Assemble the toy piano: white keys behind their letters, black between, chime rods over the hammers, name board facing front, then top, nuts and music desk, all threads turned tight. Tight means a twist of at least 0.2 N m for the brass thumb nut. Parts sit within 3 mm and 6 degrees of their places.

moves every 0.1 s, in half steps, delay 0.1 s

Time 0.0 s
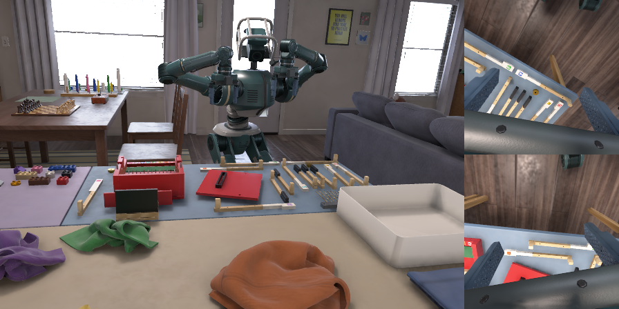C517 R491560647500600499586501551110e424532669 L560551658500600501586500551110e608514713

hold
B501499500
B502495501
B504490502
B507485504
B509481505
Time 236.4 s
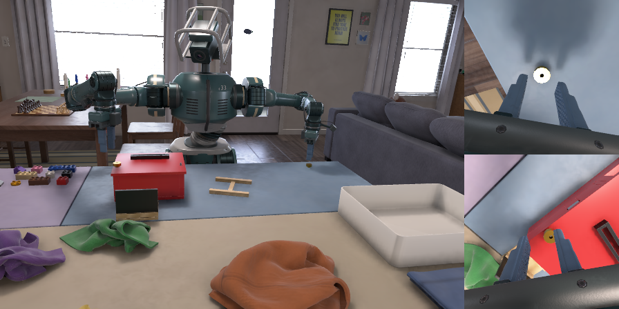C517 R402581522500600500525500597033e357550577 L589616619500600500465500406039e591561694

L500540500
L500524500
hold
hold
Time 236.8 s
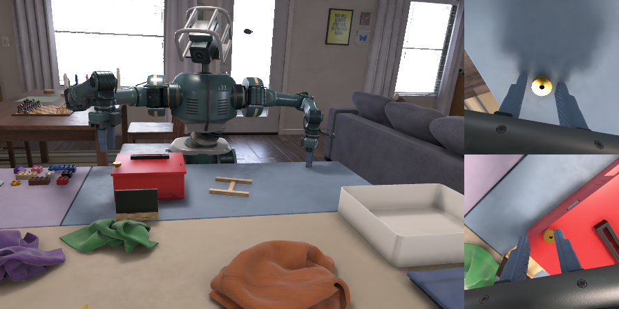C517 R402581522500600500525500597033e357550577 L589622619500600500465500406039e591561694

L500500500500500498461
hold
L500500500500500500500
hold
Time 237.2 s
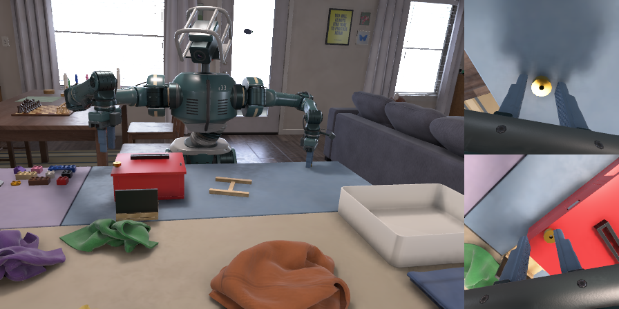C517 R402581522500600500525500597033e357550577 L589622619500600500465500406039e591561694

hold
hold
hold
hold
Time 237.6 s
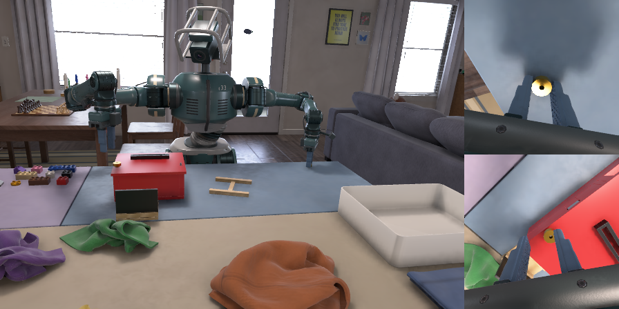C517 R402581522500600500525500597033e357550577 L589622619500600500465500406025e591561694

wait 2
L481484487
L459468469
L434466445
L415472431
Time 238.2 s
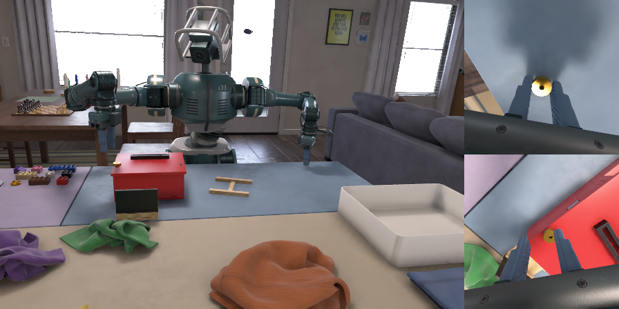C517 R402581522500600500525500597033e357550577 L581617613500600500465500406025e596559687

L404474423
L399474422498500502500
L400474424
L398474424498498502500
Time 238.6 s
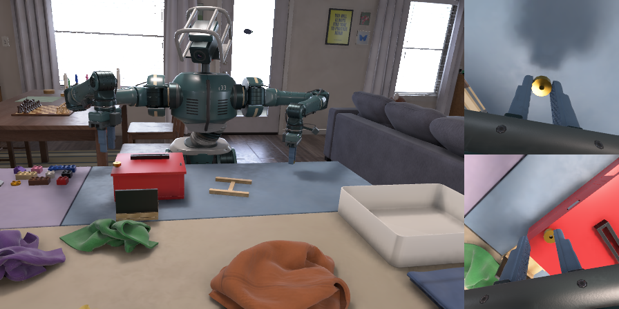C517 R402581522500600500525500597033e357550577 L561611597500600500465500406025e605552658

L398476424e493452338
L398476426e476450344
L398474426e459450351
L397474428
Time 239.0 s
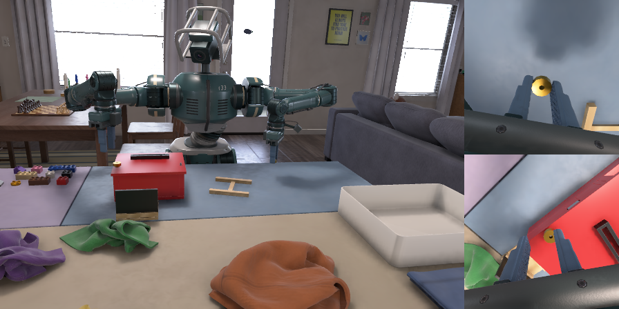C517 R402581521500600500525500597033e357550577 L539606582500600500466500406025e601542625

L395472429
L395472431
L395474431
L395476433
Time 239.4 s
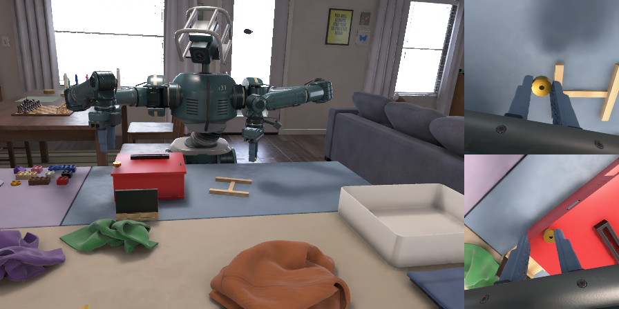C517 R402581522500600500525500597033e357550577 L517601568501600500466500406025e585536600

L393474433500498502500e405478419
L391472433
L394472437
L392474437498500500500
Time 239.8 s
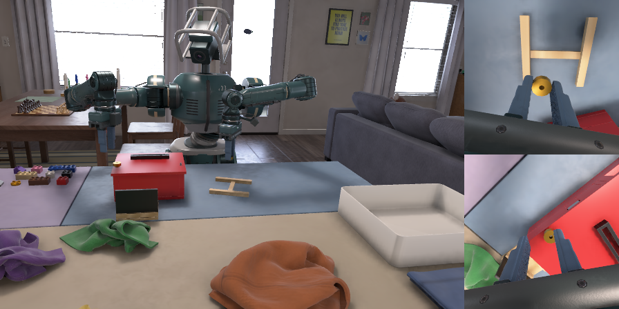C517 R402581522500600500525500597033e357551577 L495595554500600501467501406025e563532584

L394474437
L390474438
L393474439
L398476444
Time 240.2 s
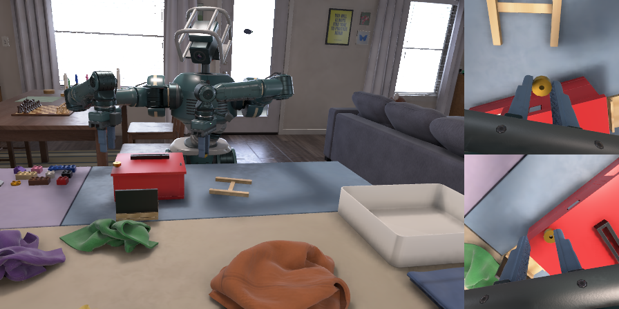C517 R402581522500600500525500597033e357551577 L472590542500600500467501406025e539532576

L418484455
L443496466498498500500
L474502481
hold
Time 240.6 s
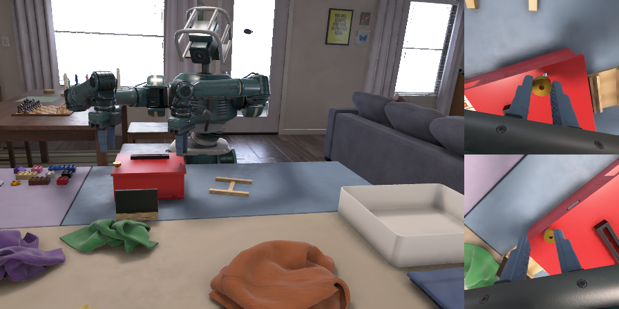C517 R402581522500600500525500597033e357551577 L459588535500600500468500405025e523533575

L502500498
hold
hold
L500506498
L499514496
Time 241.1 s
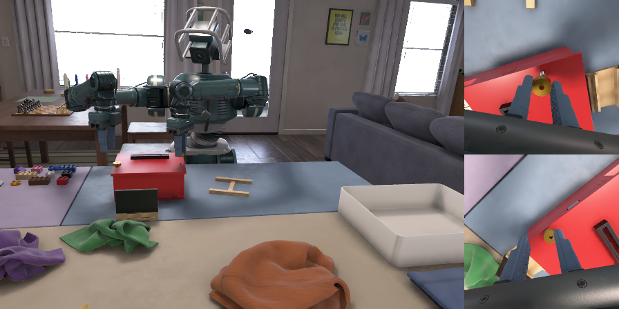C517 R402581522500600500525500597033e357551577 L459589535500600500468500405025e523533575

L499518496
L500516500
L500514500
L502514500
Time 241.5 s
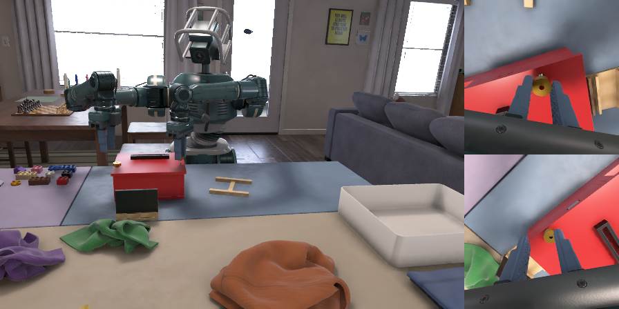C517 R402581522500600500525500597033e357551577 L459592534500600500468500405025e522535575

L500516500
L500514500
L500510500
hold
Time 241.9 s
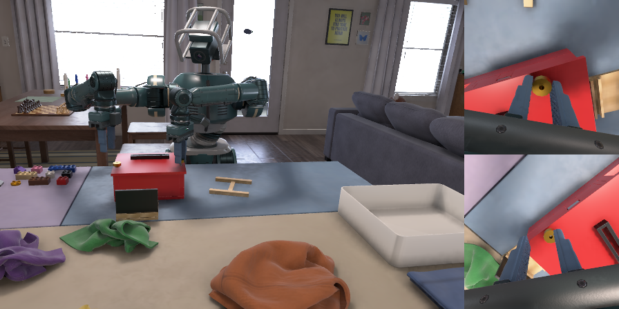C517 R402581522500600500525500597033e357551577 L459595534500600500468500405025e523536574

hold
L500502500500548500500
L500502500500596500500
L500502500500618500500
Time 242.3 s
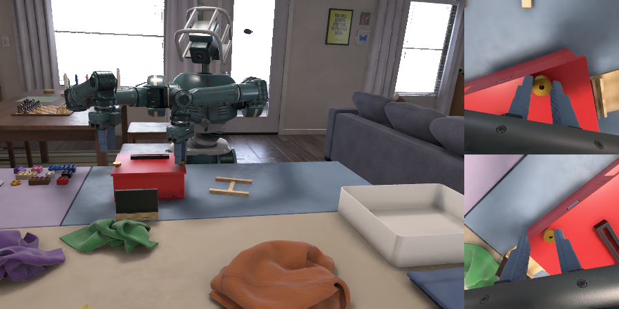C517 R402581522500600500525500597033e357551577 L459595534500600500448500415025e523537574

L500502500500620500500
L500502500500622498500
L500502498500620498500
L500502498500620498500
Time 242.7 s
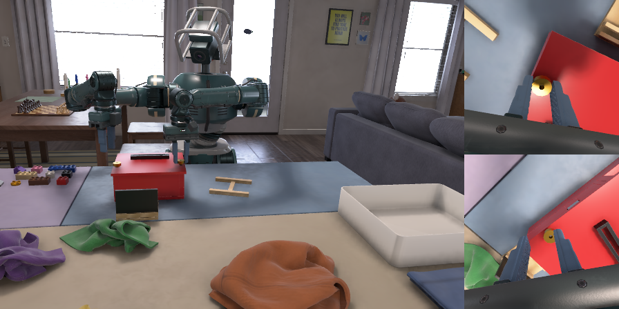C517 R402581522500600500525500597033e357551577 L459595534500600500401500484025e523539574

L500502498500620500500
L500502498500620500500
L500502498500620500500
L500502498500620500500
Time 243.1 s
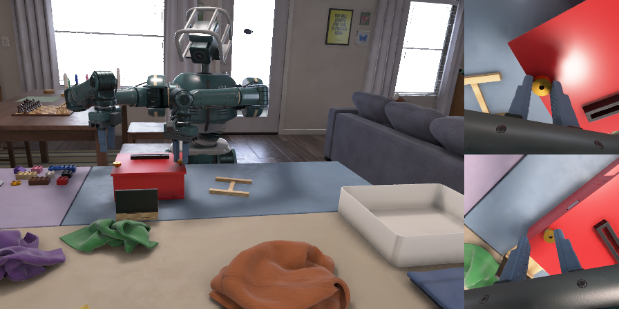C517 R402581522500600500525500597033e357551577 L459595534500600500424500565025e523541574

L500502498500620500500
L500502498500620498500
L500502498498620498500
L500502498498620500500
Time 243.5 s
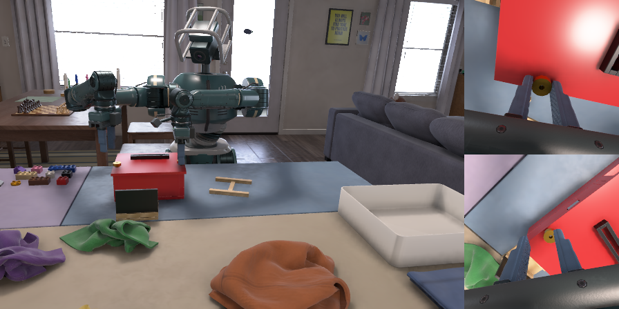C517 R402581522500600500525500597033e357551577 L459595534500600500500500600025e523542573

L500502498500620500500
L500502498500620500500
L500502498500618500500
L500502498500620500500
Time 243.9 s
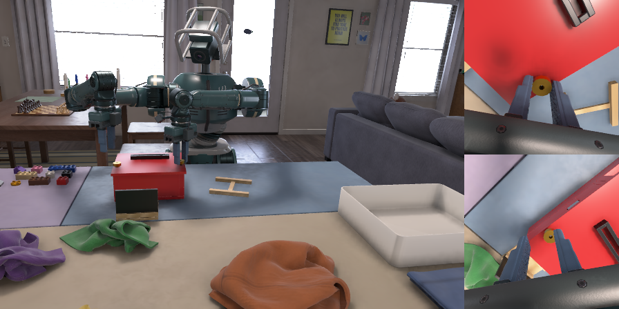C517 R402581522500600500525500597033e357551577 L459595534500600500576500565025e523543573

L500502498500620498500
L500502498500620498500
L500502498500620500500
L500502498500620500500
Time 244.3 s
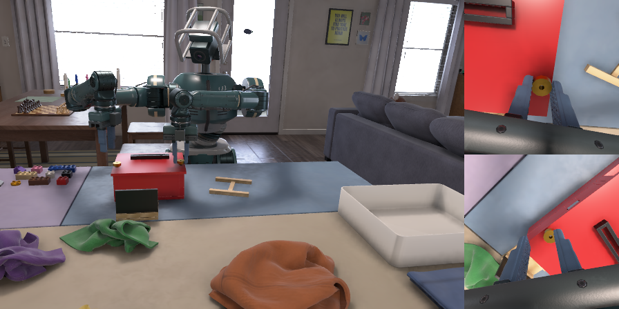C517 R402581522500600500525500597033e357551577 L459595534500600500599500485025e523544573

L500502498500610498500
L500502498498572500500
L500502498498530500500
hold
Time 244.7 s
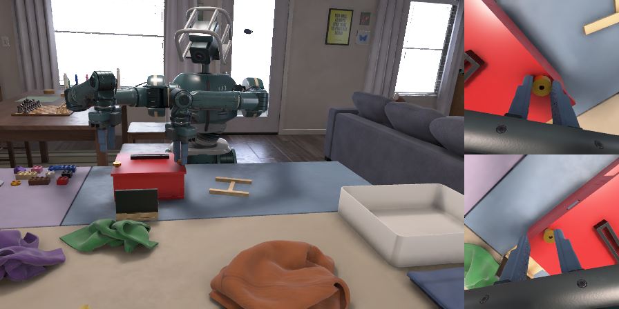C517 R402581522500600500525500597033e357551577 L459595534500600500570500429025e523545573

hold
L500500500500500500500
hold
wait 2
L500500500500450500510
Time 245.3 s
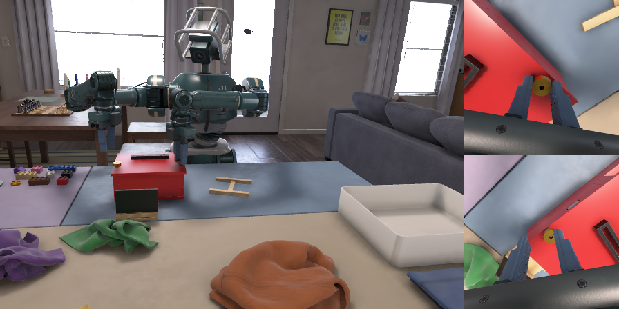C517 R402581522500600500525500597033e357551577 L459595534500600500569500428025e523545573

L500502500500400500508
L500502500500380500500
L500500500500378500500
L500500500500378500500
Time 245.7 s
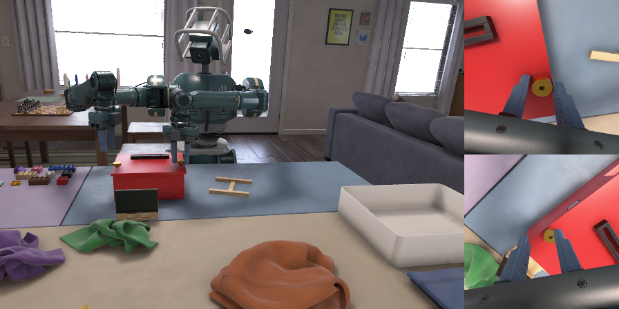C517 R402581522500600500525500597033e357551577 L459595534500600500600500497033e523544573

L500500500500376502500
L500500500498378502500
L502500500498378500500
L500500500500378500500
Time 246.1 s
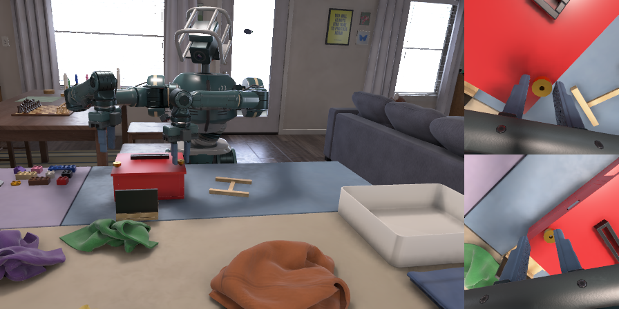C517 R402581522500600500525500597033e357551577 L459595534500600499566500575033e524543573

L500500500500378502500
L500500500500378502500
L500500502500376502500
L500500500500378500500
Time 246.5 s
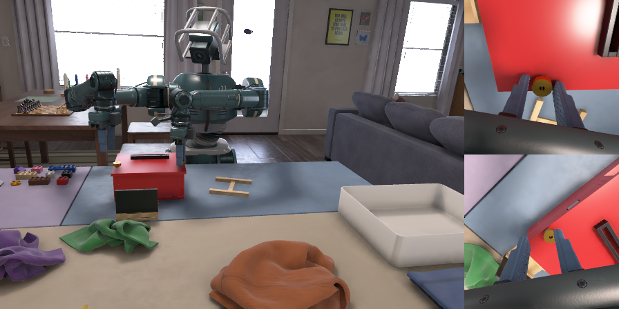C517 R402581522500600500525500597033e357551577 L459595534500600500484500599033e523542573

L500500500500378500500
L500500500500376500500
L500500500498378500500
L500500500498378500500
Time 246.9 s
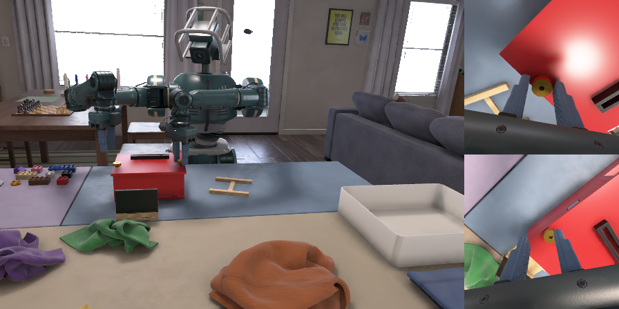C517 R402581522500600500525500597033e357551577 L459595534501600500409501541033e523541574

L500500500500376502500
L500500500500378502500
L500500500500378502500
L498500502500378500500
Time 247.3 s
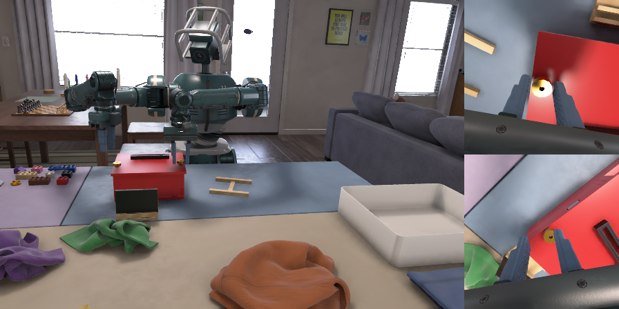C517 R402581522500600500525500597033e357551577 L459595534500600500406500466033e523539574

L500500500500378500500
L500500500500378500500
L500500500500378502500
L500500500500378502500
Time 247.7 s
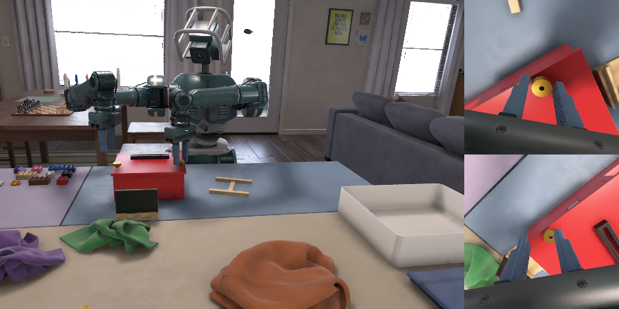C517 R402581522500600500525500597033e357551577 L459596534500600500466500406033e523538574

L500500500500392500467
L500500500500474500500
L500500500500564500500
L500500500500612500500
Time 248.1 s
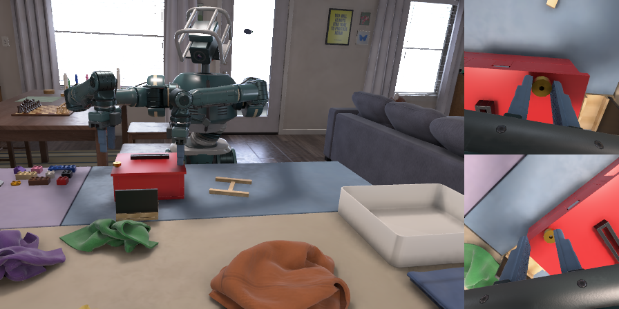C517 R402581522500600500525500597033e357551577 L459595534500600500488500401025e523537574

L500500500500624498500
L500500500500624498500
L500500500500622498500
L500500500500622500500
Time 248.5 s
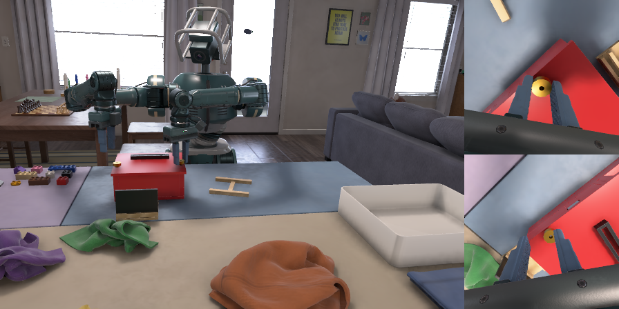C517 R402581522500600500525500597033e357551577 L459596534500600500410500456025e523539574

L500500500500622500500
L500500500500622498500
L500500500500622498500
L500500500500624498500
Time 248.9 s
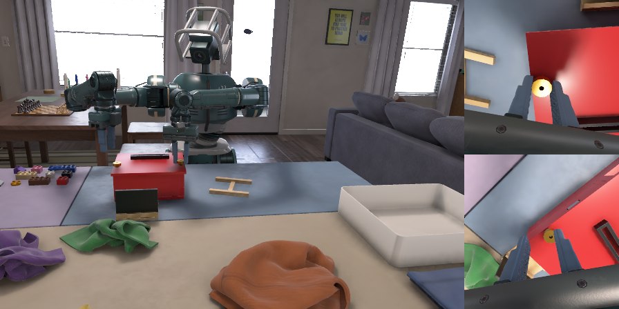C517 R402581522500600500525500597033e357551577 L459596534500600500405500531025e523541574

L500500500500622498500
L500500500500622498500
L500500500500624498500
L500500500500622498500
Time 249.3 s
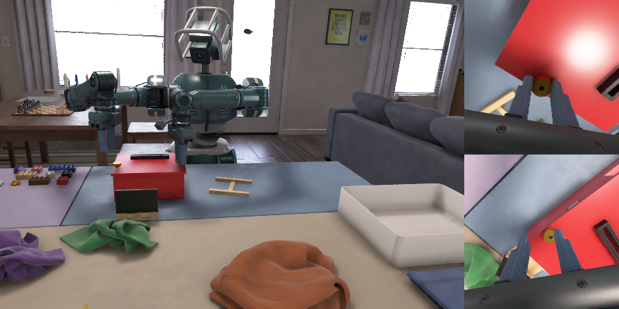C517 R402581522500600500525500597033e357551577 L459596534500600500464500593025e524542573

L500500500500622498500
L500500500500624498500
L500500500500622498500
L500500500500622498500
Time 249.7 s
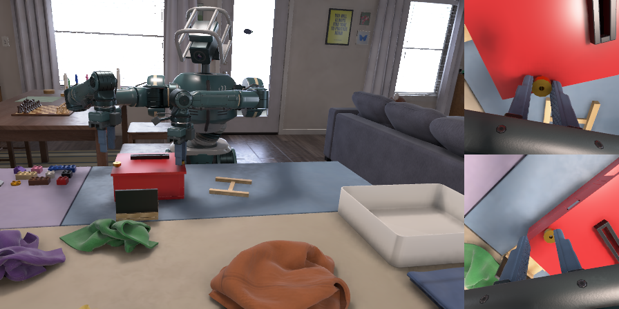C517 R402581522500600500525500597033e357551577 L459596534500600500548500587025e524543573

L500500500500624500500
L500500500500624500500
L500500500500624498500
L500500500500622498500
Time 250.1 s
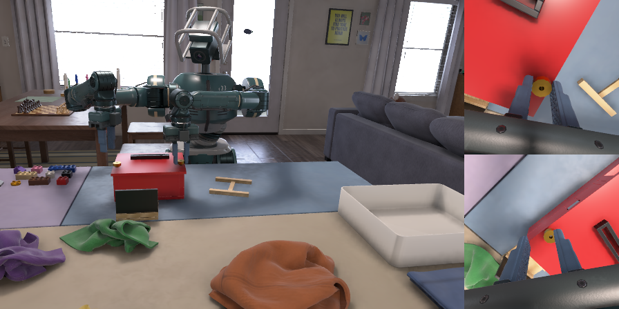C517 R402581522500600500525500597033e357551577 L459596534500600499598500518025e524544573

L500500500502622498500
L500500500502622498500
L500500500500614498500
L500500500500574500500
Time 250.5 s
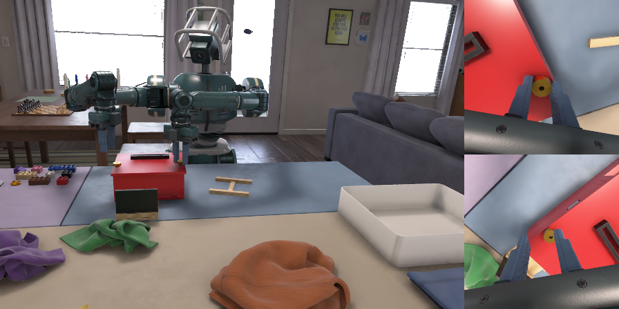C517 R402581522500600500525500597033e357551577 L459596534500600500573500432025e524545573

L500500500500528500500
hold
hold
L500500500500452500510
